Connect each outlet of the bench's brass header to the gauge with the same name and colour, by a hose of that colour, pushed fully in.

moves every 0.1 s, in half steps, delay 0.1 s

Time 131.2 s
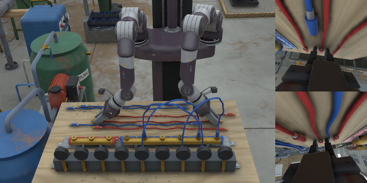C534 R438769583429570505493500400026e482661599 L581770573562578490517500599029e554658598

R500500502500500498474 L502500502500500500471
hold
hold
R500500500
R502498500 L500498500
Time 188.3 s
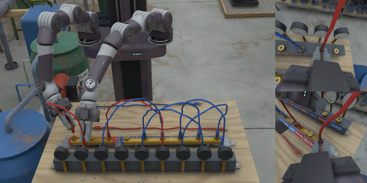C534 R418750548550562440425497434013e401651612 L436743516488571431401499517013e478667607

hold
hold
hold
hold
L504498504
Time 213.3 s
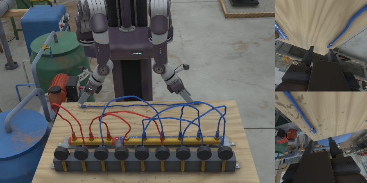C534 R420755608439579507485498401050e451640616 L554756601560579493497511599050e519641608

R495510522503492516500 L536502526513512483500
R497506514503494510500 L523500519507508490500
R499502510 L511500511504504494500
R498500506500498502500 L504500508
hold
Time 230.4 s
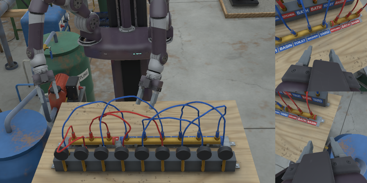C534 R390736582525582448409500457060e394626636 L497743572467582453418500557060e519630620

hold
hold
hold
hold
hold
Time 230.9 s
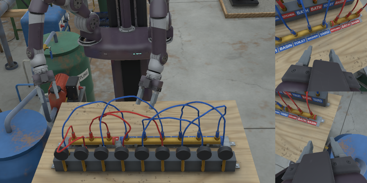C534 R390736582525582448410500457060e394626635 L497744572467582453418500557060e519630620

hold
hold
hold
hold
hold
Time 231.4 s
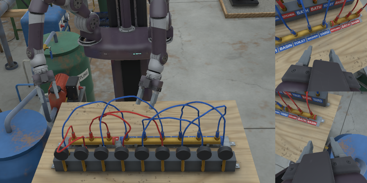C534 R390736582525582448410500457060e394626635 L497743572467582453418500557060e519630620

done
